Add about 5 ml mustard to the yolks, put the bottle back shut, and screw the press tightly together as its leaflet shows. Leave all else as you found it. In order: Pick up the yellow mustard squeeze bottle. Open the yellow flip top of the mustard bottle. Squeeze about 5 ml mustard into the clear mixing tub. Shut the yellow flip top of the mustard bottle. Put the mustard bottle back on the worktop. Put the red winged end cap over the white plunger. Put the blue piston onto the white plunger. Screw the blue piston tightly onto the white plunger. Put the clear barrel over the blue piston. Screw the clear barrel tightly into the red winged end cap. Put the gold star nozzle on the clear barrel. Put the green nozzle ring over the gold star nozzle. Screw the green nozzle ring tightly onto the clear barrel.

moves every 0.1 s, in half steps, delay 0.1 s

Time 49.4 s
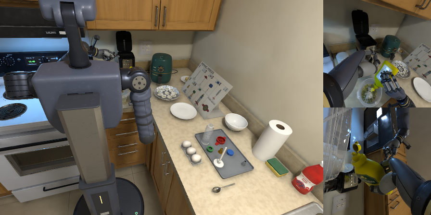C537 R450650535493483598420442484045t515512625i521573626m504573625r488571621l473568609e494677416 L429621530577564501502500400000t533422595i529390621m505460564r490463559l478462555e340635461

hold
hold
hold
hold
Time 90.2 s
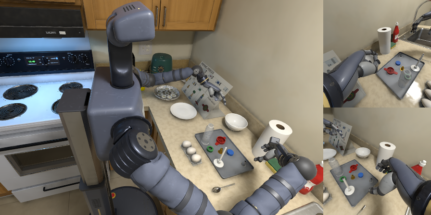C537 R623645371474586544570486570064t515507624i521586625m504586625r488587622l472589609e556635293 L590645461508586449401514509000t533422595i529391621m505460564r490463559l478462555e490637501

Ri500501500
Rt500496501i499505501m500489497r500495499l500499500
Rt500489500i497511500m501470483r500476491l502484501
Rt500485500i495516499m501461464r502457470l506459490
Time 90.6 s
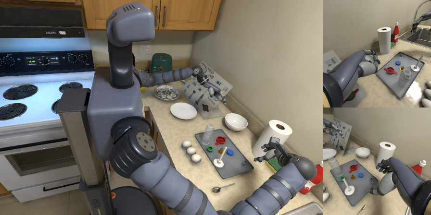C537 R623645371474586544570486570064t515501625i519594626m505565616r487572617l473580610e556635293 L590645461508586449401514509000t533422595i529391621m505460564r490463559l478462555e490637501

Rt500486499i495511499m502470455r502461453l507450465
Rt500490498i497508498m501486467r502478458l504467453
Rr501494476l502489463
Rm500499495l499503483
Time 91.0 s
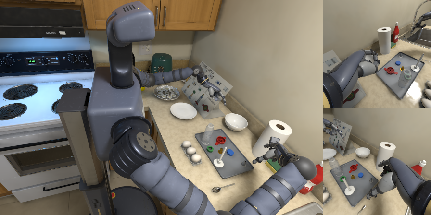C537 R623645371474586544570486570070t515489623i516604624m506544576r490540571l478537566e556635293 L590645461508586449401514509000t533422595i529391621m505460564r490463559l478462555e490637501

Rl500502495
R499502508500502500500t500510501i500489501r500501496l500501497
R494506529500512502500t500517502i500483502
R486514555497522504500t500516501
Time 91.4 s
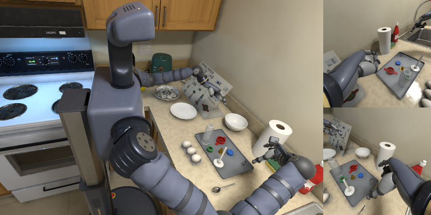C537 R622646374475586545573486567058t515496624i516595625m506543575r490540567l478539560e556636294 L590645461508586449401514509000t533422595i529391621m505460564r490463559l478462555e490637501

R478524584495534505500t500505501i500495501m500500499
R475528603495544505500t499500500i499500500
R474532611497546506500t500503500i500498500
R474540609499546506500t500513500i500490500m500500498r500500498l501500498
